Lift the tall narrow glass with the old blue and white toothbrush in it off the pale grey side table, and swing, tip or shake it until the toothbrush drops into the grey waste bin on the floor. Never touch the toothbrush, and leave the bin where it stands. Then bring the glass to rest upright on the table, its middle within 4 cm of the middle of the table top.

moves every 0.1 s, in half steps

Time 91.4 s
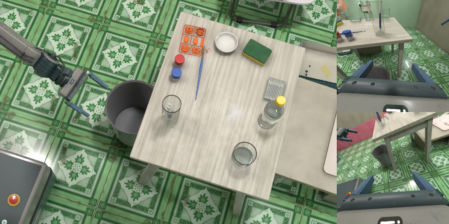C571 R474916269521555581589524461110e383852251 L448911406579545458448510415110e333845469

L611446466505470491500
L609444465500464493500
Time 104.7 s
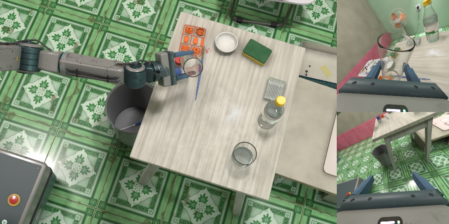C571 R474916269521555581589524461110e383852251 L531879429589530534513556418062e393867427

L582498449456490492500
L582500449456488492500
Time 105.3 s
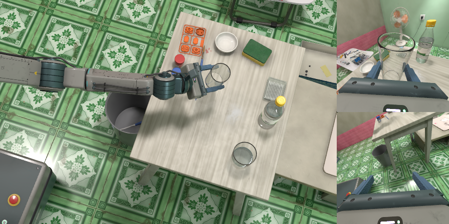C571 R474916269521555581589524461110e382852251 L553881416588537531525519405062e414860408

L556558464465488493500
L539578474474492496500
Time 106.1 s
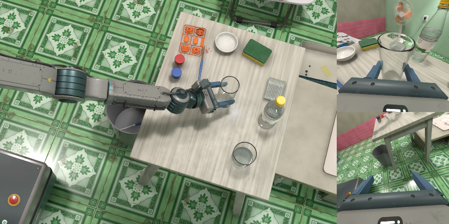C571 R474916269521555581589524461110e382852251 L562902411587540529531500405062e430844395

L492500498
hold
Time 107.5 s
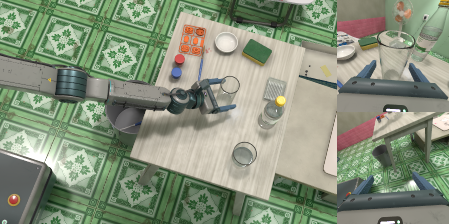C571 R474916269521555581589524461110e382852251 L562903411587541528531500405093e431844394

L475488495
L465482488501500498500
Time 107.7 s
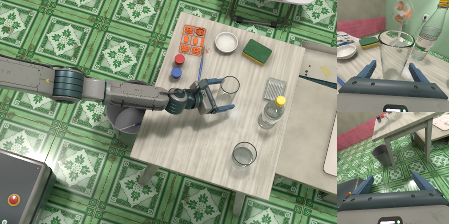C571 R474916269521555581589524461110e382852251 L560902410587541529531500405093e428848396

L449478484
L434472477
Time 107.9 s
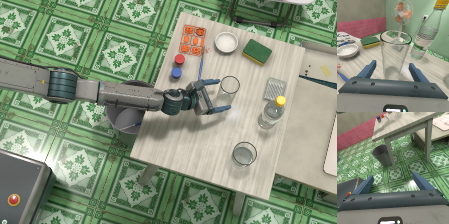C571 R474916269521555581589524461110e382852251 L556901409587540529531500405093e422854398

L420464473500500500500
L416460473
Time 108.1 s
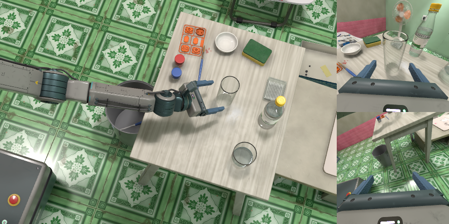C571 R474916269521555581589524461110e382852251 L549898407587541529531500405093e414861400

L419456472
L430460477
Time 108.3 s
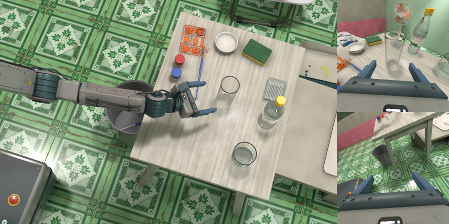C571 R474916269521555581589524461110e382852251 L542895404587541529531500405093e406867403

L447466483
L467476489
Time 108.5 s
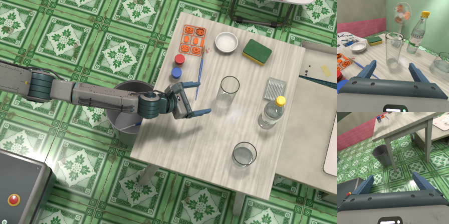C571 R474916269521555581589524461110e383852251 L538892403587541529531500405093e401870404

hold
hold
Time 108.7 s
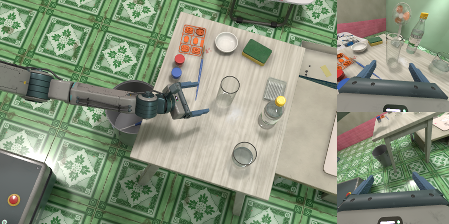C571 R474916269521555581589524461110e383852251 L537891403587541529531500405093e400871405

hold
hold
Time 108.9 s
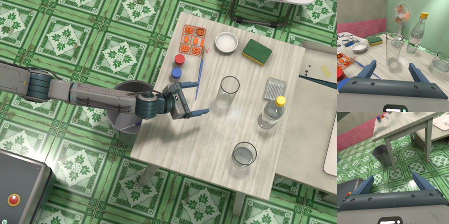C571 R474916269521555581589524461110e383852251 L537892403587541529531500405093e400871405

hold
hold
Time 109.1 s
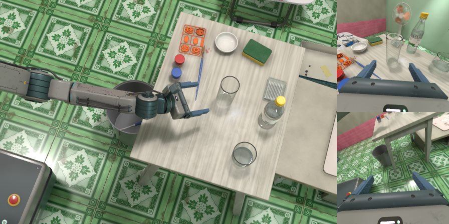C571 R474916269521555581589524461110e383852251 L537892403587541529531500405093e400871405

hold
hold
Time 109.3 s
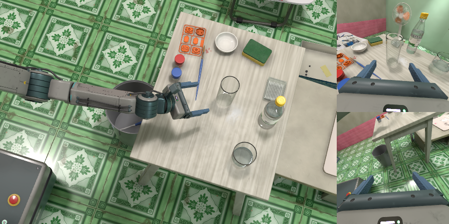C571 R474916269521555581589524461110e383852251 L537892403587541529531500405093e400871405

done
